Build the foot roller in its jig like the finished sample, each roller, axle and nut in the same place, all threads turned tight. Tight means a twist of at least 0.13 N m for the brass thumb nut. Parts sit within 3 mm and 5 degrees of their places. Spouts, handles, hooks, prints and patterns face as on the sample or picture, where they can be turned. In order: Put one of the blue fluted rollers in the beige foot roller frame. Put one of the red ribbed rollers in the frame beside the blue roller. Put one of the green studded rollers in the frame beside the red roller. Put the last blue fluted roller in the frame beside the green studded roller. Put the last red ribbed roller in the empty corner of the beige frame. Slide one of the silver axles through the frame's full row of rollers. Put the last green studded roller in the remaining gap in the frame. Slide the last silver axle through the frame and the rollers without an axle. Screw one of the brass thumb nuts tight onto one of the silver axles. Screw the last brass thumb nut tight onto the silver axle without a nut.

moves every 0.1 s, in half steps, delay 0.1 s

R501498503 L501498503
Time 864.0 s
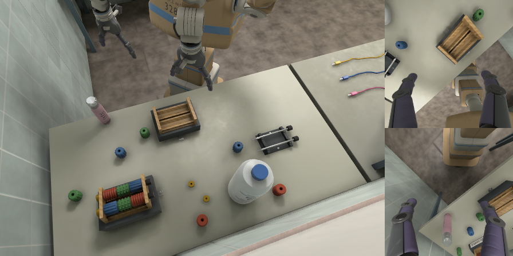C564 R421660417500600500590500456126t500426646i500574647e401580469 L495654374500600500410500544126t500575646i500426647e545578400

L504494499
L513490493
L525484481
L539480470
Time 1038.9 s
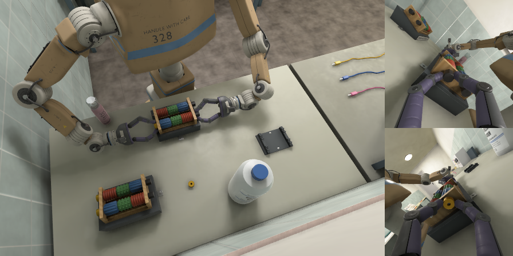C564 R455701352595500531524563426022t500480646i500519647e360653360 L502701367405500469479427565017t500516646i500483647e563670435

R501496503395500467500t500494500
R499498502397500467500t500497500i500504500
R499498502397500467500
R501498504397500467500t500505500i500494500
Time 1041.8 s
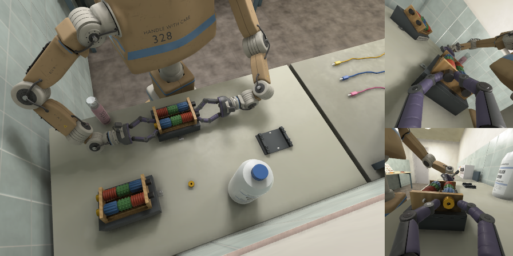C564 R455701352595500531530487406034t500474646i500525646e360651359 L502701367405500469479427565017t500516646i500483647e563670435

R501496503397498467500i500496500
R499498502422500475500t500505500i500495500
R499498504464500489500t500505500i500495500
R501498504513500504500t500505500
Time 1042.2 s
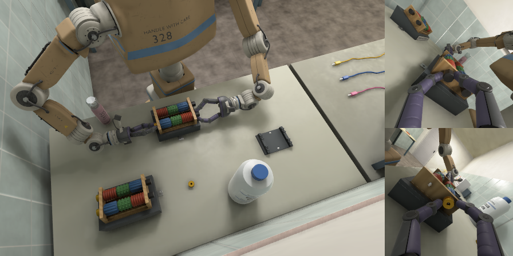C564 R455701352595500531522428434025t500479646i500521646e361650357 L502701367405500469479427565017t500516646i500483647e563670435

R501496503563500520500t500505500i500495500
R501496503593500530500t500501500i500499500
R501496503601500532500t500506498i500491497
R501498503601500532500t500511495i500483493
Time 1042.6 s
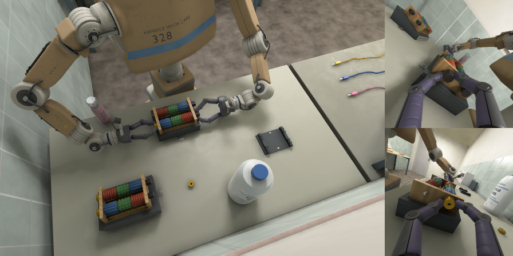C564 R456701352595500531531483406021t500482647i500519647e361651358 L502701367405500469479427565017t500516646i500483647e563670435

R501498503601500532500t500516493i500477490
R499496502602500534500e499504504
R499496502602500534500
R499498502580502525500t500508497i500489496
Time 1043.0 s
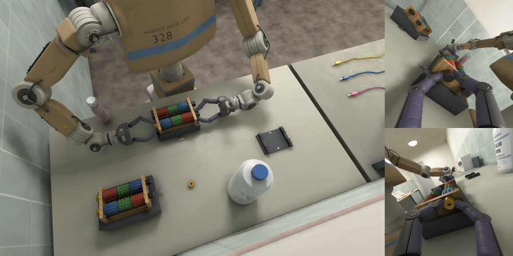C564 R456701352595500531525561425018t500483646i500518646e360653360 L502701367405500469479427565017t500516646i500483647e563670435

R499498504536502511500t500499500i500500501
R499498504487500496500t500498500i500502500
R499498502435498480500t500496500i500504500
R501496503407500470500t500494500i500505499
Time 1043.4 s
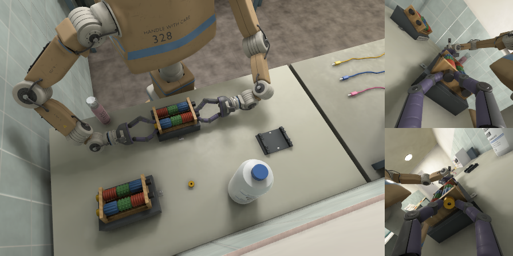C564 R455702352595500531526556421023t500480646i500520647e360653360 L502701367405500469479427565017t500516646i500483647e563670435

R501496503395500467500t500494500i500505500
R501496504397500467500t500496500i500503500
R501496503399500468500t500499500
R501498503399500468500t500505500i500496500
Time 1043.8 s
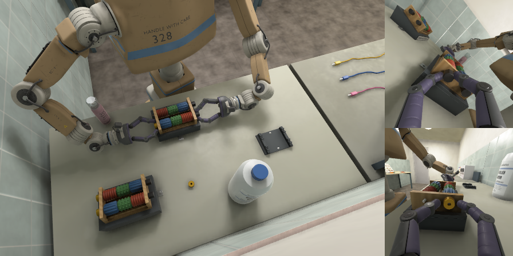C564 R456701352595500531530477408033t500475646i500524646e361651358 L502701367405500469479427565017t500516646i500483647e563670435

R499498502397500467500t500505500
R499496504420500475500t500505500i500496500
R501496504464500489500t500505500i500496500
Rt500505500i500496500
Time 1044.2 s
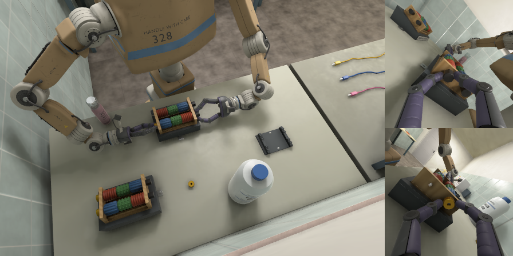C564 R455701352595500531521428434024t500480646i500521646e361650357 L502701367405500469479427565017t500516646i500483647e563670435

Rt500500501i500496500
Rt500503499i500497499
Rt500509497i500488496
Rt500515494i500481492
R499498502523500507500t500516493i500479491e504498493
R499496502563500520500t500517493i500478491
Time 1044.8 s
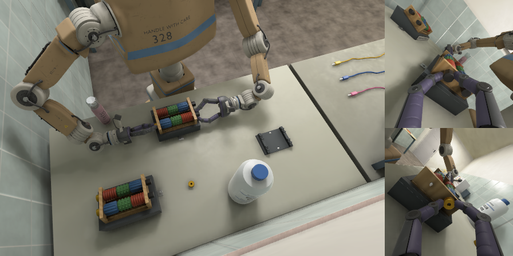C564 R456701352595500531522429433018t500483646i500518646e361650357 L502701367405500469479427565017t500516646i500483647e563670435

R499496502592500529500t500516493
R501498503599500531500
R501498503600500534500
R499498502602500534500
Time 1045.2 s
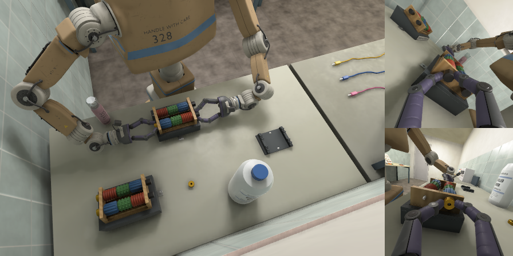C564 R456701352595500531531503405018t500483646i500518646e361651358 L502701367405500469479427565017t500516646i500483647e563670435

R499498502601500532500
R501498504603500533500
R499498502580500525500t500508497i500488496
R499498502538500512500t500499500i500499500
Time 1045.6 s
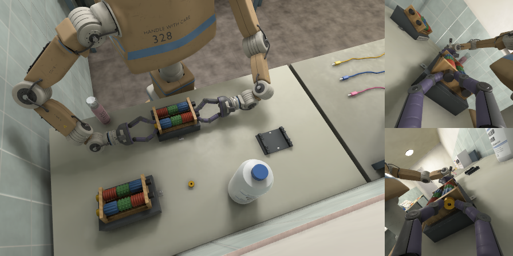C564 R456701352595500531523566429018t500483646i500518646e360652360 L502701367405500469479427565017t500516646i500483647e563670435

R501498504487500496500t500498500i500502500
R501498504435500480500t500496500i500504500
R501498503405500470500t500494500i500506500
R502496501395500467500t500494500i500506500
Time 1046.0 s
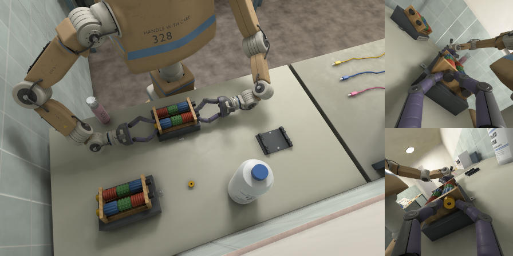C564 R456702352595500531527548416025t500480646i500521646e360653360 L502701367405500469479427565017t500516646i500483647e563670435

R499496502395500467500t500496500i500503500
R499496502395500467500t500499500
R501496503399500468500t500505500i500495500
R501496504399500468500
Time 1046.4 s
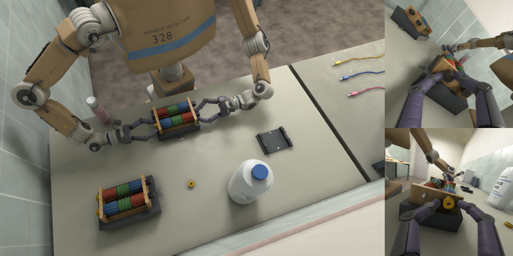C564 R456701351595500531529467410033t500475646i500525647e361651358 L502701367405500469479427565017t500516646i500483647e563670435

R499496504420500475500t500505500
R499498502464500489500t500505500i500495500
R501498503515500505500t500505500i500495500e504500493
R501496503563500520500t500500499i500495500
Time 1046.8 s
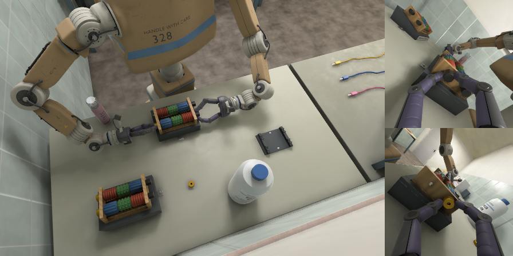C564 R455702352595500531522429433022t500481646i500519647e361650357 L502701367405500469479427565017t500516646i500483647e563670435

R501496503593500530500t500503499i500496499
R501496503601500532500t500510496i500487495
R501498504603500533500t500516494i500481491
R501498504601500532500t500517493i500479490
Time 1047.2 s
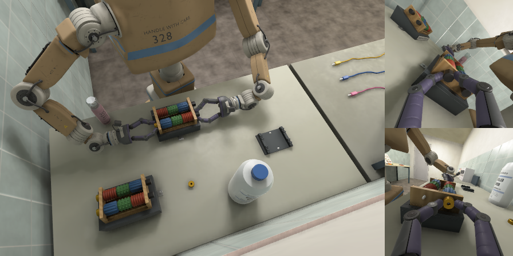C564 R456701352595500531531493405019t500481646i500518647e361651358 L502701367405500469479427565017t500516646i500483647e563671435

R499498502603500533500i500478491
R499498502605500533500t500516494i500478491
R499498502578500527500t500508497i500489496
R501498504539500515500t500499500i500500501
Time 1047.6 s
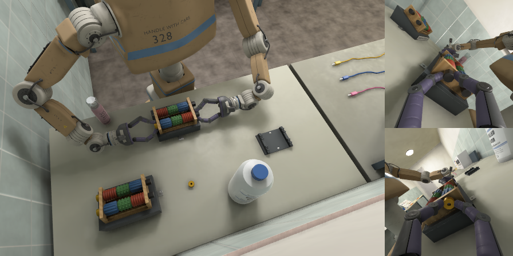C564 R456701352595500531523566429018t500483646i500517646e360653360 L502701367405500469479427565017t500516646i500483647e563671435

R501496503487500496500t500497500i500502500
R501496503435500480500t500496500i500504500
R501496503422500475500t500495500i500505499
R499496502441500481500t500496500i500505500
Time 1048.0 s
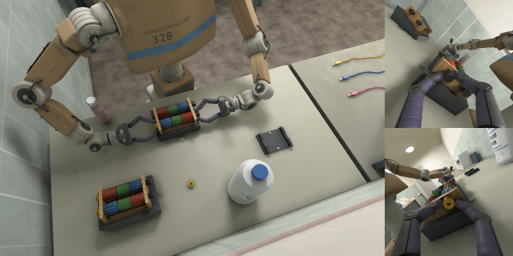C564 R456702352595501531527548417025t500479646i500520647e360653360 L502701367405500469479427565017t500516646i500483647e563671435

R499496504458500487500
R501498504464500489500
R501498503466500489500
R501496503468500490500
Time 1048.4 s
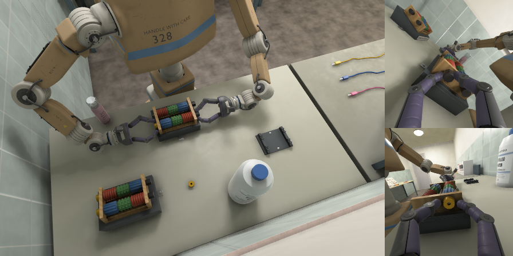C564 R456702352595500531530515406032t500476646i500524647e360652359 L502701367405500469479427565017t500516646i500483647e563671435

R499496502452500485500e506494489
R499496502424498476500
R501498503405498470500t500505500i500495500
R501498503399500468500
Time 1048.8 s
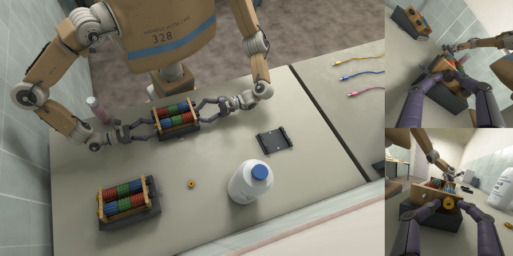C564 R456701351595500531530466411032t500476646i500524647e361650358 L502701367405500469479427565017t500516646i500483647e563670435

R499496502422500475500i500495500
R499496504462500488500t500505500i500495500
Rt500499500i500495500
R501498503t500499500i500495500
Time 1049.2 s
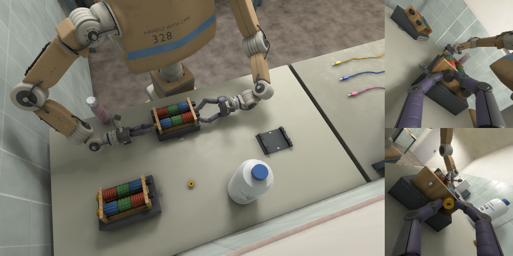C564 R455701352595500531522427435021t500481646i500519647e361650357 L502701367405500469479427565017t500516646i500483647e563670435

Rt500504499i500495498
Rt500511496i500487494
Rt500516494i500479490
R501496503523500507500t500515494i500478490
R499496502563500520500
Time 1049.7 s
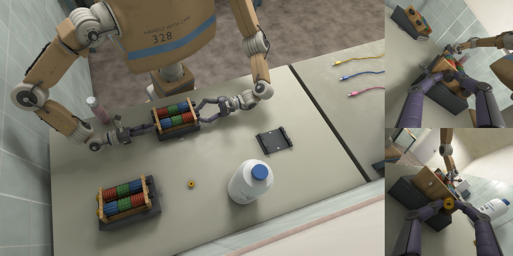C564 R456701352595500531523433430018t500482646i500517646e361650357 L502701367405500469479427565017t500516646i500483647e563670435

R499498504592500529500t500515494
R501498504601500532500i500479491
R501496503487500496500
R499500502
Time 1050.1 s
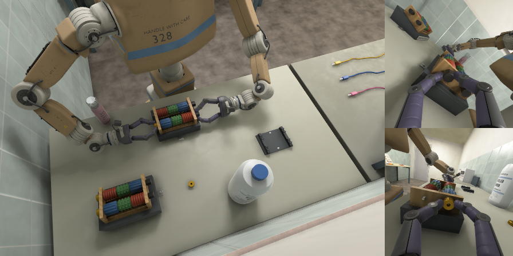C564 R456701352595500531530479407018t500482645i500517646e361651358 L502701367405500469479427565017t500516646i500483647e563670435

hold
hold
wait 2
R499500502501500503500t500523489i500467483 Lt500476488i500534482
R499500502513500506500t500532482i500456471 Lt500468481i500545470
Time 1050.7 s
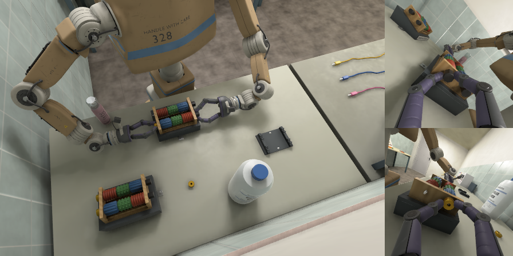C564 R456701352595500531528458414018t500482645i500517646e361651358 L502701367405500469479427565017t500516646i500483647e563670435

R500500500525500508500i500456470 Lt500467480i500546469
R500502500529500509500t500532482i500456470
R499502502532502512500
R499502502534502513500
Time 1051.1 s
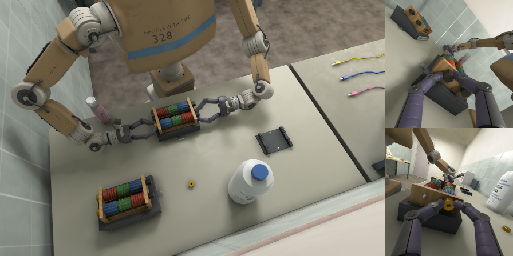C564 R456701352595499532530474408016t500483645i500516646e361651358 L502701367405500469479427565016t500515645i500483646e563670435

R499502502532500512500
R499502502524500510500
R499504502517500507500
R499504502513500506500
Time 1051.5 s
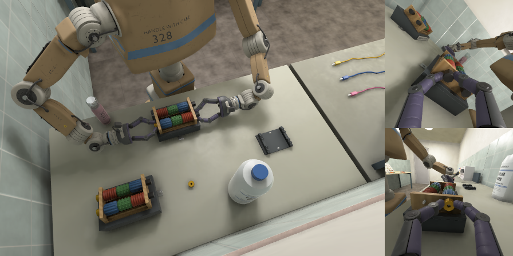C564 R456700352595499531531499405016t500484645i500516646e361651359 L502701367405500469478427565016t500515645i500483646e563670435

R499504502513500506500
R499504502513500506500
R501498503498500499500 L501498503500500500500
hold
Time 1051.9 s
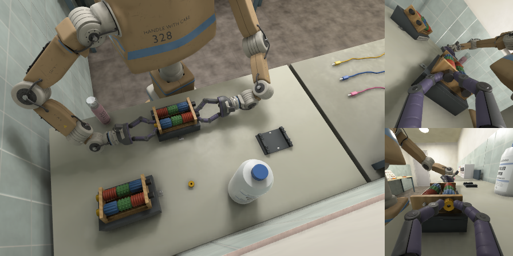C564 R456700352595499531531507405016t500483645i500516646e361652359 L502701367405500469478427565016t500515645i500483646e563670435

hold
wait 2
R501498503
hold
hold
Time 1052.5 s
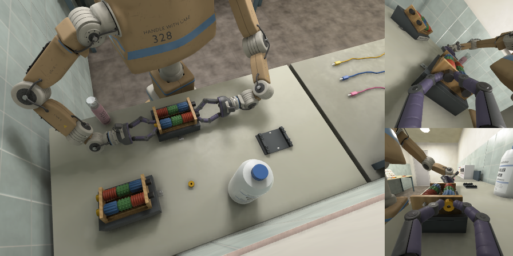C564 R456700352595499532532503405013t500485645i500514645e361651359 L502701367405500469478427565015t500515645i500483646e563670435

Ri500459472
Rt500528484i500461475 Lt500469482i500544471
Rt500514494i500479491 Lt500484493i500524490
R497506503t500499500i500500501 Lt500501500i500500501
Rt500498500i500502500 Lt500502500i500498500
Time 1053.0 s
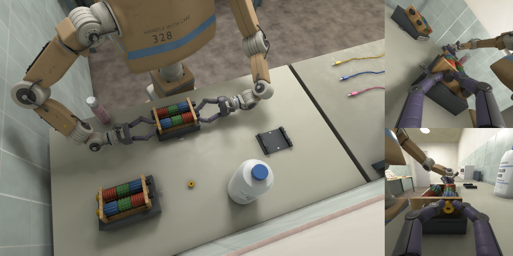C564 R456699352595499532532504405012t500485645i500514645e361651359 L502701367405500469478427565016t500516645i500483647e563670435

Rt500496500i500503500 L499496504t500504500i500496500
R501504504t500494500i500507500 Lt500504499i500494499
Rt500493500i500508500 Lt500505500
Rt500494501i500508500 Lt500503500i500495500
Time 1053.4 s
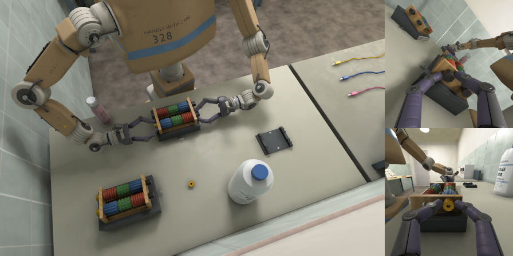C564 R456701352595499531531504405024t500479645i500520646e361652359 L502701367405500469478427565025t500521645i500480646e563670435

Rt500498501i500504501
Ri500501501 Li500496501
R499496502 L501498503i500496501
R494496500i500499500 L508496507
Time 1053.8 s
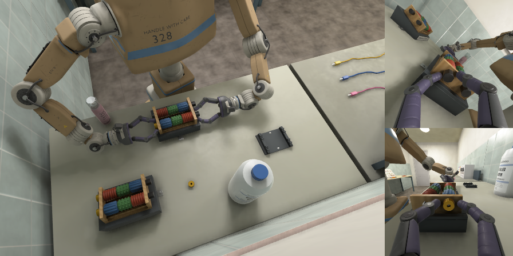C564 R456700352595499531531504405033t500475646i500525647e361651359 L502701367405500469478427565029t500523646i500478646e563670435

R488494498 L516494509i500496501
R490484499 L527486515i500499500e524496516
R494470498 L537474522i500502500e535498530
R506454502 L544460533e542498545
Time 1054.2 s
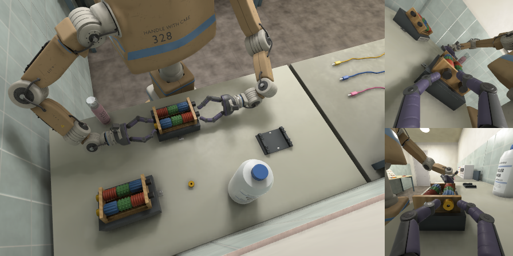C564 R454697350595500531531504405032t500475646i500524647e359648359 L508699369405500469478427565032t500523646i500475647e568670440

R523440505 L551448539e548498555
R541438509 L554444547e543496556
R557440512 L560444550e547486557
R565452512 L562452555e548478555
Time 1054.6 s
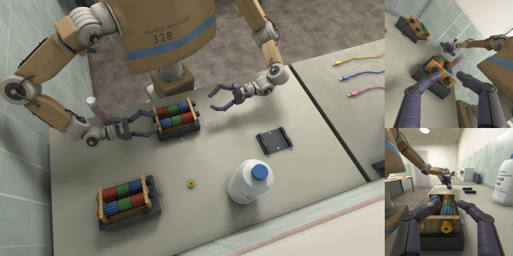C564 R460686352595500531531504405032t500475646i500524647e357644358 L518689377405501468478427565030t500523646i500477647e576670450

R563466512 L565460558e544474552
R551478510 L569470562e545466550
R535488509 L570478564e544458547
R519494506 L567484559e540454538
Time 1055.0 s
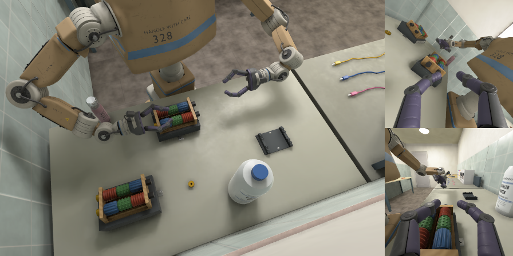C564 R473680354595499532532504405032t500475646i500524647e360648356 L533682390405501468478427565030t500523646i500477647e586665463

R507498504 L559488552e533454527
L544492539e524462516
L528496526e515474507
L514496515
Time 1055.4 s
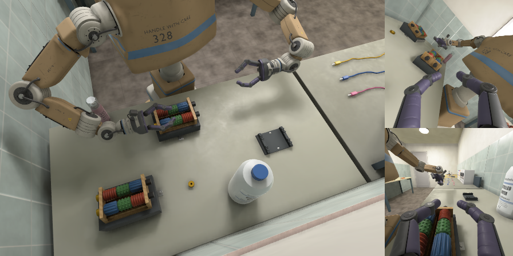C564 R475680354595500531531504405032t500475646i500524647e362649356 L545680400405500468478427565030t500523646i500477647e593656471

L504496508
hold
hold
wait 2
R498498499 L497500501
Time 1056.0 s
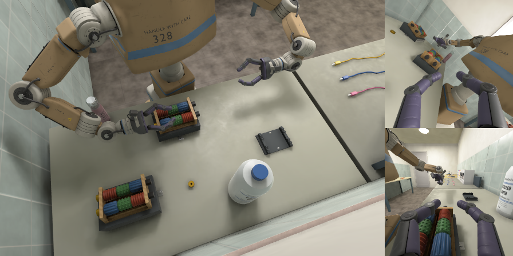C564 R475680354595500531531504405032t500475646i500524647e362649356 L546680401405500469478427565030t500523646i500477647e594654472

L496500501
hold
hold
hold
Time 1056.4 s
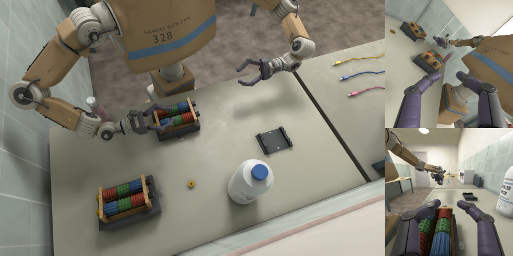C564 R474680354595500531531504405032t500475646i500524647e362649356 L546680401405500469479427565030t500523646i500477647e594654472

B499498506
B497492520
B494484537
B492478551
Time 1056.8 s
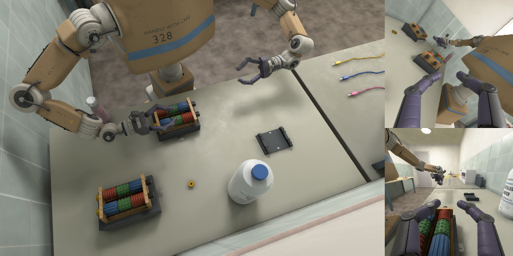C564 R476680354594500535535504406032t500475646i500524647e362649353 L546680404406500465476427564030t500523646i500477647e592654475

B491475559
B491475558
B492478551
B494485537
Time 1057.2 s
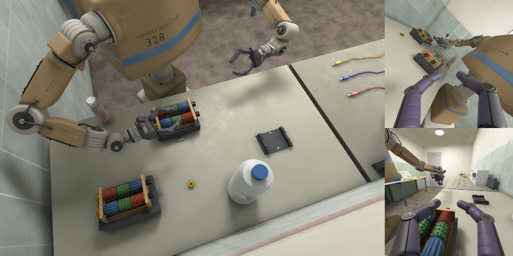C564 R479680353586499551551503414032t500475646i500524647e368649333 L539680414414500449465427559030t500523646i500477647e574654492

B497492520
hold
R501498504
hold
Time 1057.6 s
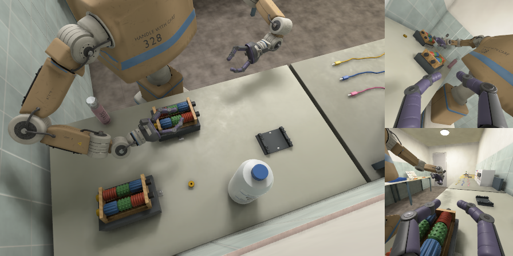C564 R481680353583500555555504417032t500475646i500524647e372650326 L538680417417500445462427557030t500523646i500477647e566654498

hold
hold
hold
hold
R502490494496500505500t500497500i500503500 L490498493494502498500t500501500
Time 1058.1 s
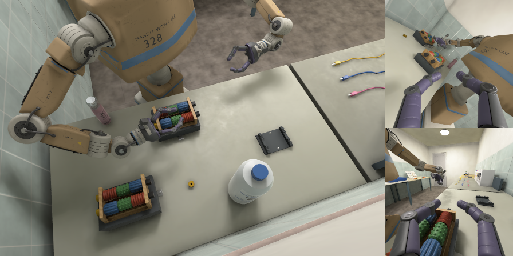C564 R481680353584499555555504417032t500475646i500524647e372649326 L538680417416500445462427557030t500523646i500477647e566654498

R503482484492500512500 L480498483489504494500
R506476468486500519500 L468500467482506490500
R510470455481498527500 L454502452475508488500
R514468442476498536500 L443508442469510486500
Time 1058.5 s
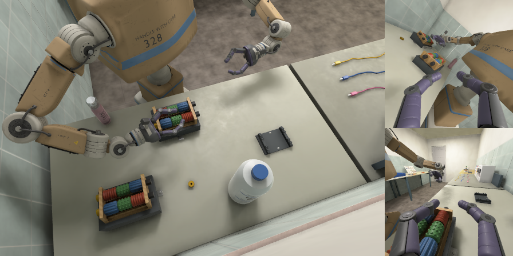C564 R482678349583510555555503416037t500473646i500527647e371644323 L534680413415499448461433564030t500524646i500477647e566656494

R516474430473500540500 L436514436464510482500
R518482422470500541500 L435522433462512482500
R519492420472500543500 L437530434462512482500
R520504423471498545500 L442540438462512482500
